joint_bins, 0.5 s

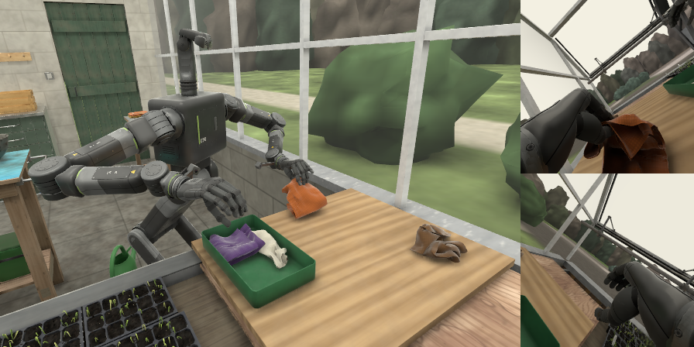R joints -53 67 51 128 12 -24 65, 441 -447 1030, 70 -3 -71, 71 -4 70, 50, tips 15 15 125, 21 79 125, 4 79 126, -12 80 122, -28 81 110. L joints 47 60 -88 125 -61 -38 115, 430 92 897, 64 -45 -62, -51 35 -79, 0, tips 15 -33 125, 21 -47 125, 4 -47 126, -12 -47 122, -28 -90 109. Torso joints 284. Base. Camera 782 -996 1379, -41 84 -36, 91 42 -4

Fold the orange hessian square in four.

128 128 128 128 128 128 128 132 128 128 128 128 128 128 128 128 128 128 128 128 128 128 128 100 120 128 109 73 105 161 0 128 128 128 128 128 128 128 128 128 128 128 128 128 128 128 128 128 128 128
